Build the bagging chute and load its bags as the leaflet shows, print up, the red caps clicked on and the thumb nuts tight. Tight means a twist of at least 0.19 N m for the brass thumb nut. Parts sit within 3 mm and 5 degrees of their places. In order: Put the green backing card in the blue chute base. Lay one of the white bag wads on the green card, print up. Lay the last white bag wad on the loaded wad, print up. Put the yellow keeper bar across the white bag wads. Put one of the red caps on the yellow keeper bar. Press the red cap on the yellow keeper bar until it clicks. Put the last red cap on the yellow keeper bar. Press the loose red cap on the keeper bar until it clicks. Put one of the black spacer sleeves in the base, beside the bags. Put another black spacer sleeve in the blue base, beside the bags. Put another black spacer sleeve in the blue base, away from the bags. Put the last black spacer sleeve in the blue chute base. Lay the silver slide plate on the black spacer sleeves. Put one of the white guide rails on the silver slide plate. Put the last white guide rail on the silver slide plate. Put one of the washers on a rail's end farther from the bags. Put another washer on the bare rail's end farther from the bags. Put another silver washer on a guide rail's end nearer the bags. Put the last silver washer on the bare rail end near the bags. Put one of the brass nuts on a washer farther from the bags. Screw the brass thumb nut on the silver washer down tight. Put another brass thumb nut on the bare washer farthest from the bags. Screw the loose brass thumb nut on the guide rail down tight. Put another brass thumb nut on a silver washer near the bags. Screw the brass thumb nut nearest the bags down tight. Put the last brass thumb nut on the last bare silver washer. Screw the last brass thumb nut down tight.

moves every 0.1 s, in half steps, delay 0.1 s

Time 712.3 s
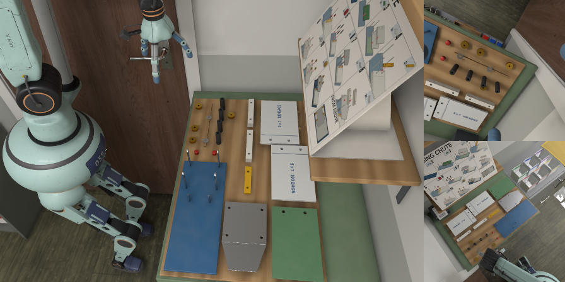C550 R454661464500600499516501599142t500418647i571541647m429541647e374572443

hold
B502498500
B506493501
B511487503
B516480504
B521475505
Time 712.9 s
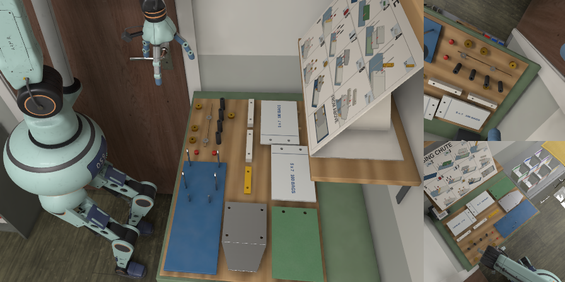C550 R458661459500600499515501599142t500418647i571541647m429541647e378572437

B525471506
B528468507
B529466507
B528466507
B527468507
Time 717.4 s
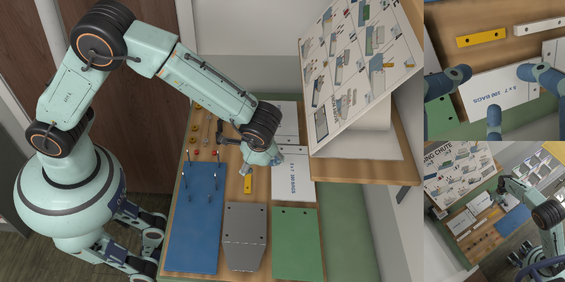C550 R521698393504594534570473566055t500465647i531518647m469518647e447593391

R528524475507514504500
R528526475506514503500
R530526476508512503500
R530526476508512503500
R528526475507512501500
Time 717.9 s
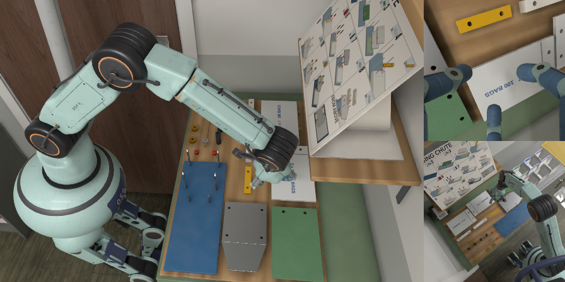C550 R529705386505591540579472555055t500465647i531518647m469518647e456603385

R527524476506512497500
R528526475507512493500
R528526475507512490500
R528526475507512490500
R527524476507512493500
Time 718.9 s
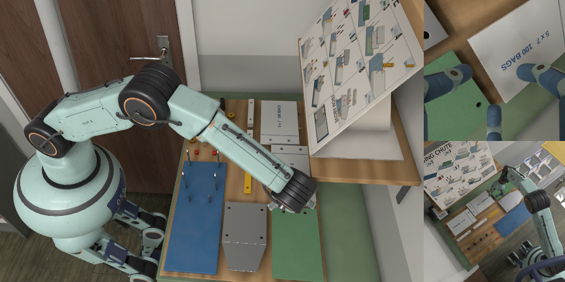C550 R540715376512587548586467538055t500465647i531518647m469518647e464617376

R503502500500500500500
hold
hold
R511508492508504506500
R521518485515506513500
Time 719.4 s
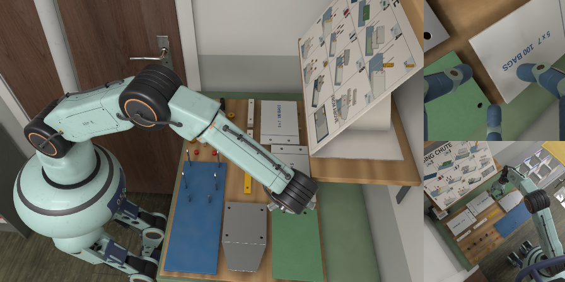C550 R541715376511586550587468536055t500465647i531518647m469518647e465619375

R523524483515506513500
R516520487511504509500
R504510493
hold
R500500500500500500500
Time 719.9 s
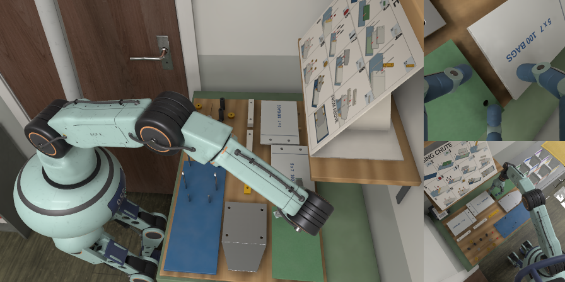C550 R545719373507582557591471531055t500465647i531518647m469518647e469630371

hold
hold
R499506499
R499512499
R499516499
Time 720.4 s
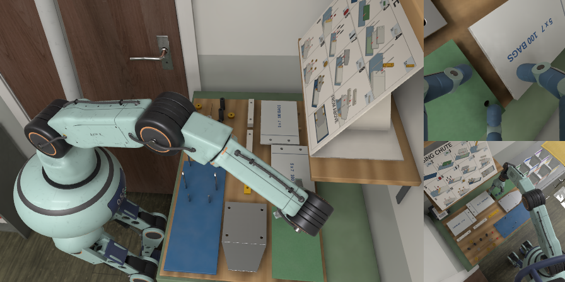C550 R544721373506582557591471531055t500465647i531518647m469518647e470631371

R500514500t500505500i496498500m504498500
R500510500
R500506500t500505500i496498500m504498500
Rt500505500i496498500m504498500
R500502500t500501500i499500500m501499500
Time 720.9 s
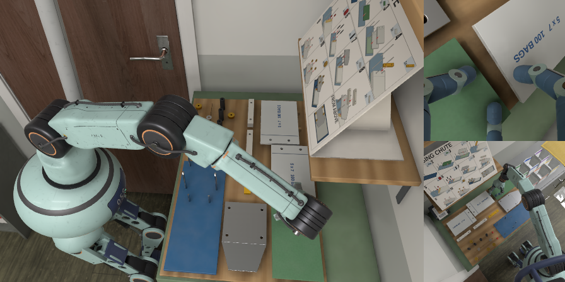C550 R544723373506582557591471531046t500470647i527515647m472517647e470633371

Rt500504498i496498498m505496498
Rt500507497i492495497m509494496
Rt500509496i490494496m512492495
R501502499
R507502496t500508497i497498499
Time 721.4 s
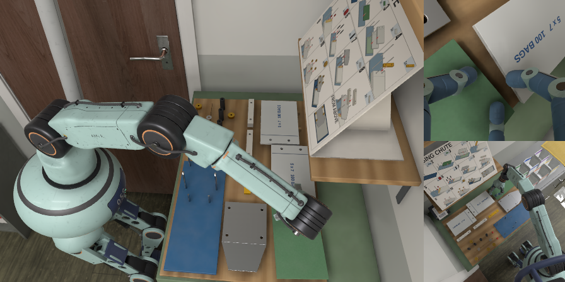C550 R544723373506582557591472531038t500471646i517510643m475519646e470633371

R511500492t500508498m509490496
R513500490
R514502492
R516500490
R514500492
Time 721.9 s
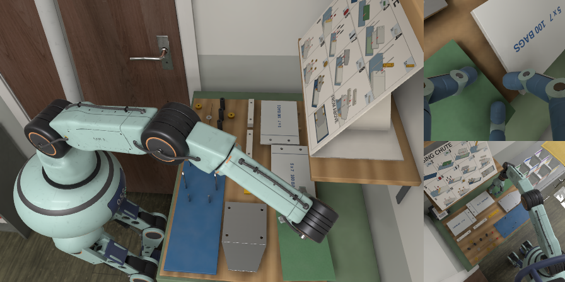C550 R548723370506582557591472531037t500471646i517509643m476519646e472638369

R513500490
R510500493
R507500496
Rm509491496
Rt500505498i503502501m506493497
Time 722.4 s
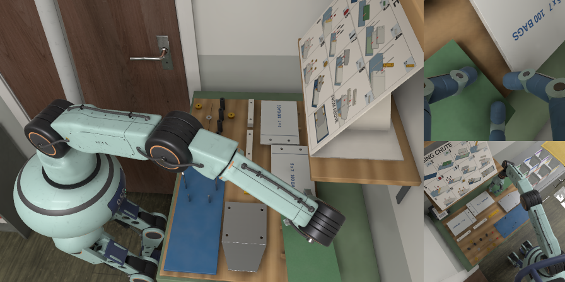C550 R550723369506582557591472531037t500471646i517509643m476519646e472642369

R500498500t500499500i509505503m500496500
Rt500495500i512507503m495499500
Ri511506503m494499501
Rt500496500m495500500
hold
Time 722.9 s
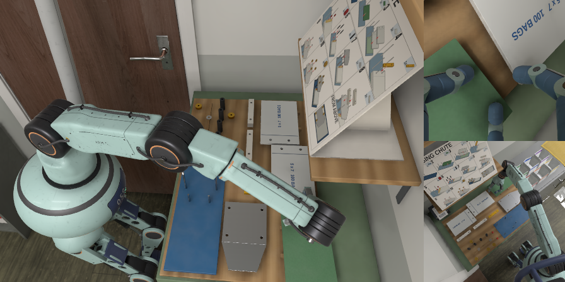C550 R550723369506582557591472531051t500466646i529516647m471518647e472642368

R500498500i501501500
R500494500
R500488500
R500484500
R500488500
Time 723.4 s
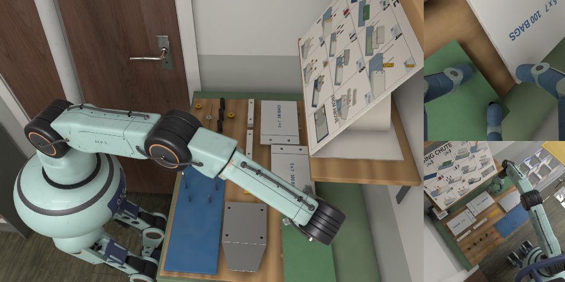C550 R550721369507582557591472531054t500465646i530517647m470518646e472641369

hold
hold
hold
R479500507499500501500t500488500i511506500m489506500
R455498514496500501500t500480500i517510500m483510500
R431492521492500500500
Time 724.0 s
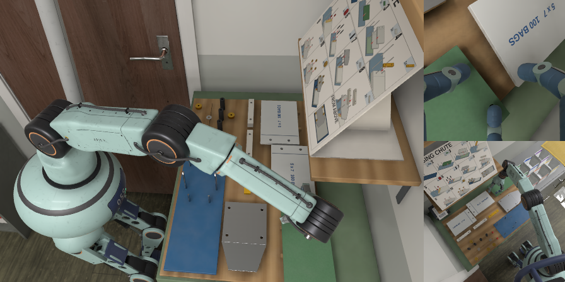C550 R546720370506583556591472531073t500455647i538522647m462522647e470633370

R414492526487500501500m491505500
R406492528487500501500
R408494526489500503500
R408494526489500503500
R412494525490500504500
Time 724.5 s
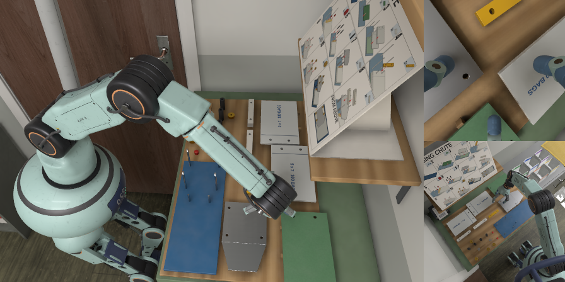C550 R522718377507588546591476534092t500445646i547527647m453527647e457607378

R432498519490498504500
R453504512
R477506505497500503500
R493502501
hold
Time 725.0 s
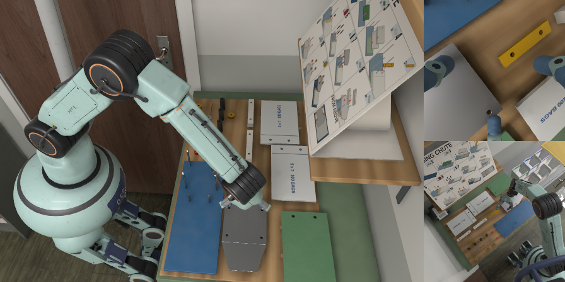C550 R511719380505591542591479535092t500445646i547527647m453527647e452600381

hold
hold
R501506501
R501512501500498500500
R501514501
R500512500t500506500i496497500m504497500
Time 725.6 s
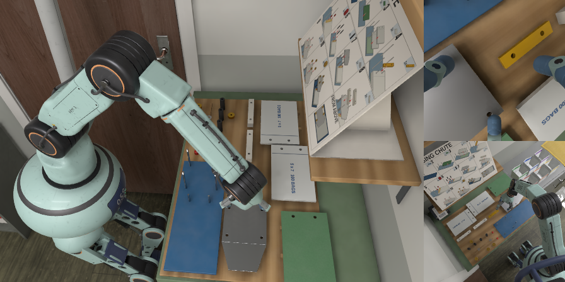C550 R511720380504591542591479536092t500445646i547527647m453527647e453601381

R500508500
R500506500i496497500m504498500
Rt500504500i496498500m504498500
R499504501t500504500i495498500m505497500
Rt500510499i488493498m513492498
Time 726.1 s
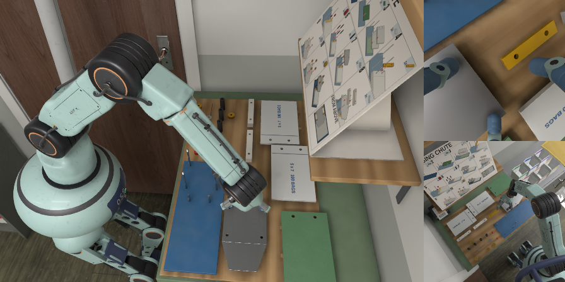C550 R511722380504591542591479536083t500451646i542524647m456526647e453602380

Rt500516498i482489496m521487496
Rt500517498i483490496m522486496
R503504500t500514498
R506502494t500490502i514508503m488506503
R510500490
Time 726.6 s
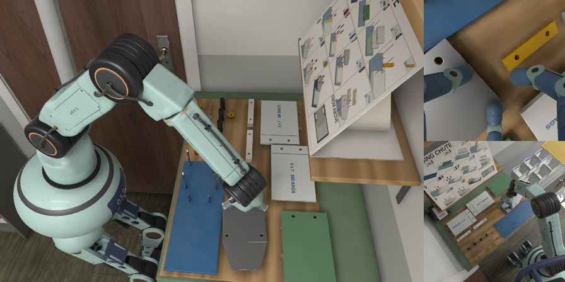C550 R511722380504591542591479536041t500468644i523513643m477514643e454603380

Ri515509503
R503500497t500492500
Rt500494500
R500500500t500494501m496502500
hold
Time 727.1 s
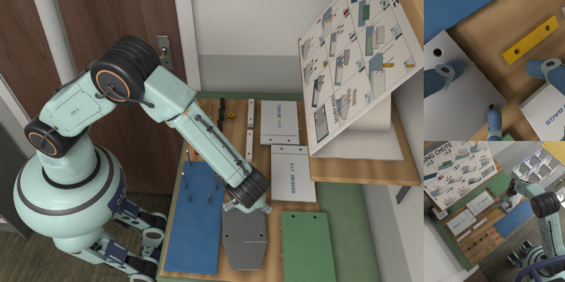C550 R512722379504591542591479536074t500455646i540523647m463522647e454603380

hold
Rm497501499
Rt500497500
Rt500494500i503502500m496501500
Rt500488500i507504500m494503501
R500500500t500488500
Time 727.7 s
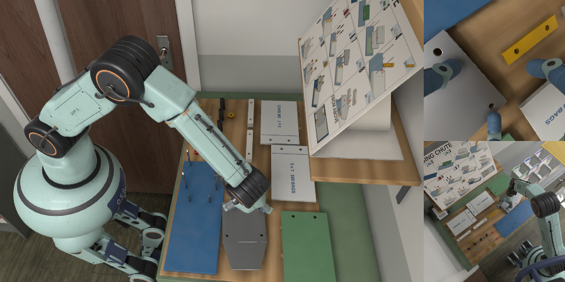C550 R512722379504591542591479536083t500450647i542524647m457525646e454603380

Rt500490499m495503500
Rt500494499
R499502501m497502500
Rm497501500
Rm498501500
R500502500t500505501i495497500m505497500
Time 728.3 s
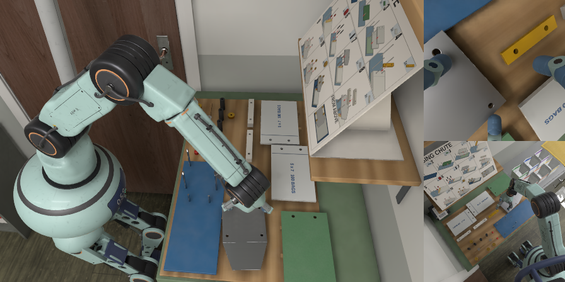C550 R512721379504591542591479536094t500443646i546527647m454527647e454603380

R501500501t500510500i490494499m510494499
Rt500513500i486492499m514491499
Rt500501500i504502500m496502500
hold
Rt500494500
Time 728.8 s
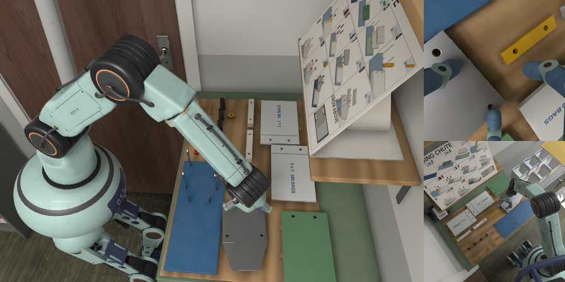C550 R512721380504591542591479536083t500449646i542524647m458524647e454603380

hold
Ri502501500m497501500
R500494500
R500488500m498501500
R500484500
R500486500
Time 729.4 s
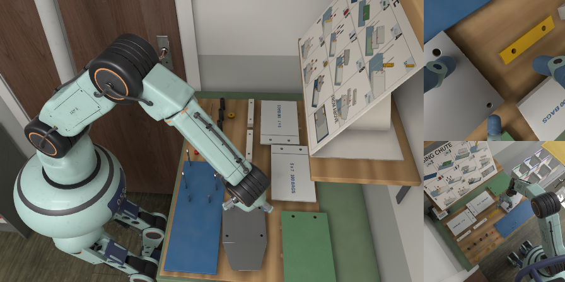C550 R512719380504591542591479536091t500447646i546526647m453527646e453602380

R500490500m501500500
hold
hold
R490500504500494500500t500499500i501501500m499500500
R480500508500488500500
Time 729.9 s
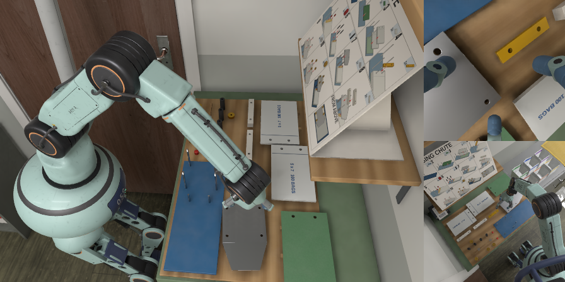C550 R512718380504591542591479536091t500447646i546526647m454527646e452601381

R480502508500488500500
R487504504500492500500
R493504501
hold
hold
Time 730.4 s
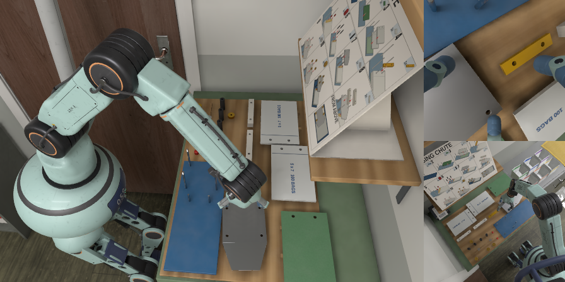C550 R508718381501591542588479543092t500446646i547527647m453527646e452600381

hold
R501508501500498500500
R501514501
R500514500
R500512500t500505500i496498500m505498500
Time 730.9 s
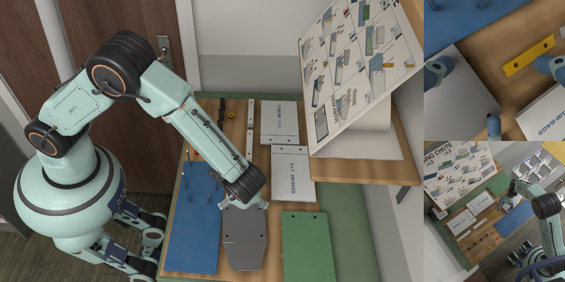C550 R508720381501591542588479544092t500446646i547527647m453527646e453601381

R500508500
R500504500t500505500i496498500m505497500
R500504500t500504500i496497500m504497500
Ri496498500m504497500
Rt500510500i489494499m512492499
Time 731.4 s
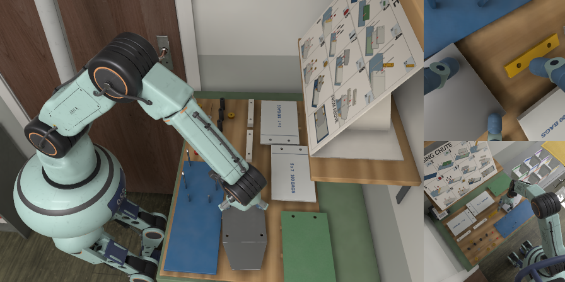C550 R508722381501591542588479543082t500451646i541524647m457526646e453602381

Rt500516498i483490497m519488497
R499504501t500517497i483490496m521486496
R501504501t500515497i490494497m518486496
R509502497t500511499i502501501m511488498
R516502496t500507500i509505503m506489499
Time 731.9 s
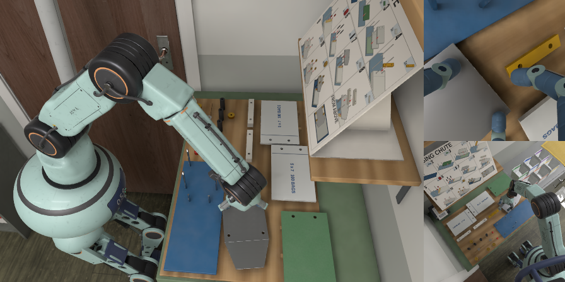C550 R509722381500591542588480543067t500452646i525514643m461529647e454602380

R517502494t500505500i511506503m504491499
R517500494t500503500i510506502m502493500
Rt500503500i508504501m501495500
Rt500502500i506503500
Rt500501500i505503500m499497500
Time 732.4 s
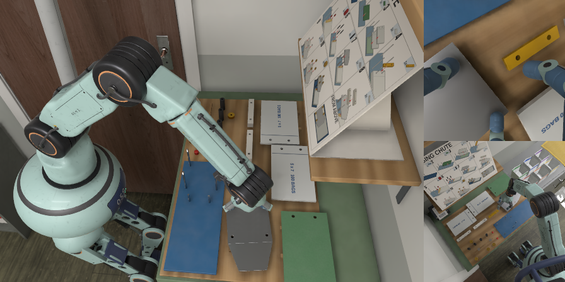C550 R511722380500591542588480543079t500451647i538522647m460527647e455604380

R501500499t500498500i506504500m496498500
R501498499t500496500i506504500m494500500
R501494499t500496500i505503500
R500486500
R500482500
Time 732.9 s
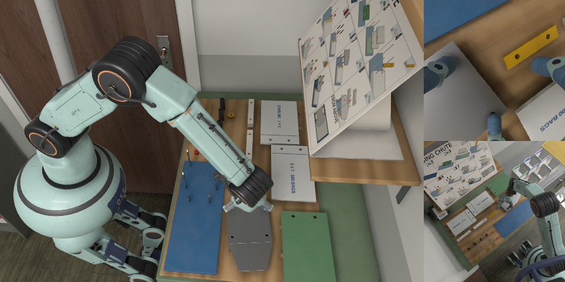C550 R511720380501591542588479543090t500447647i546526647m454527647e454603380

hold
hold
R500500500
hold
R500498500
R500490500
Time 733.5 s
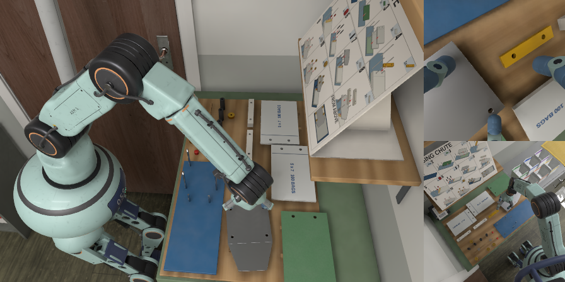C550 R511719380501591542588479543091t500446647i546527647m454527647e454602380

R500484500
R500488500
hold
hold
hold
Rt500497500i503502500m497501500
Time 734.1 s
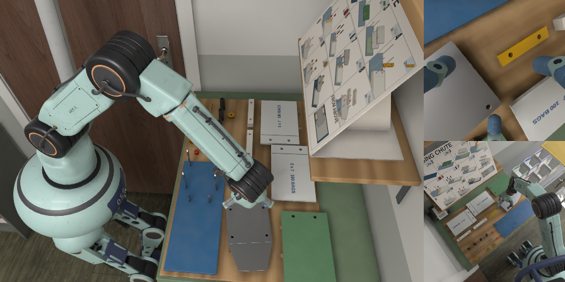C550 R511716380501591542588479543091t500446647i546527647m454527647e453601381

Rt500482499i516509499m484509499
Rt500463493i533519493m467519493
Rt500453483i540523486m458524484
Rt500464482i535520482m465520482
Rt500480487
Rt500489492m492505493
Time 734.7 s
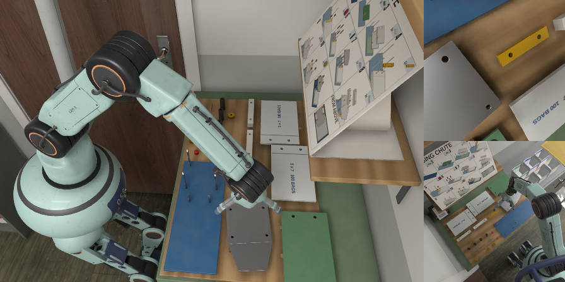C550 R511716380501591542588479543142t500401635i590552633m409553633e453601381

Rt500492493
hold
hold
R514500486496510504500t500512509i489493508m511493508
R529500469490524507500t500512510
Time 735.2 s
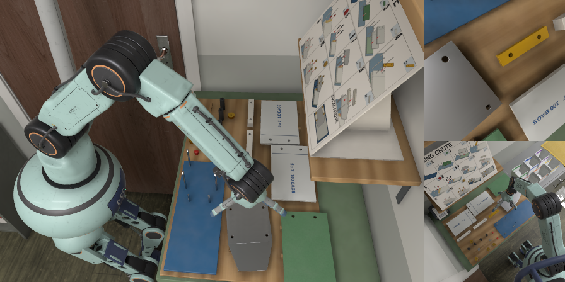C550 R512716379501591542588480543142t500391627i595555629m405555629e453601381

R547504448484540513500t500510508i489494508m511494508
R561506431480552514500t500513509i491495507m509495507
R573506420477562508500t500513508i489494508m511494508
R576504414476568504500t500503501i496498502m504498502
R577504413477570497500t500505502i490494505m510494505
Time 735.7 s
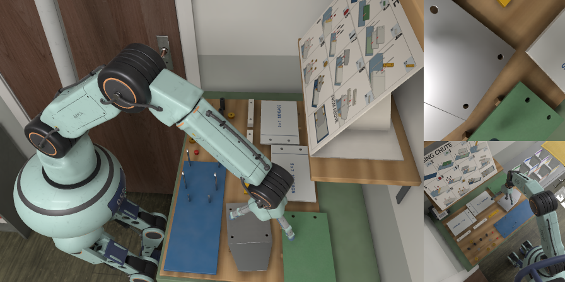C550 R527718362507597524600493501142t500412643i578545642m422545642e459609377

R576506414479570490500t500500501i497498503m503498503
R573508417482568496500t500501501i499500501m500500501
R564510428484558504500t500502502i500500501m500500501
R544520454490538510500t500504501i495497502m505497502
R521526479496518510500t500510504i486492506m514492506
